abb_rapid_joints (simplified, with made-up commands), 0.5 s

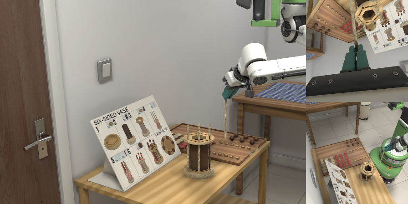R joints -136 84 100 110 -121 -65 73, 516 322 350, 54 -40 -74, 59 81 0, 8. Torso joints 547. Base. Camera 29 1780 774, 47 -84 -28, -88 -48 -3
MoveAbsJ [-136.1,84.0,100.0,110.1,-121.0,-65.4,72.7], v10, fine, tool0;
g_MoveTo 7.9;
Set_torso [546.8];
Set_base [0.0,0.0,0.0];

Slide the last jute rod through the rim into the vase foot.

MoveAbsJ [-126.7,84.5,99.5,106.7,-120.7,-61.4,67.9], v150, fine, tool0;
g_MoveTo 6.5;
Set_base [0.0,0.2,0.0];
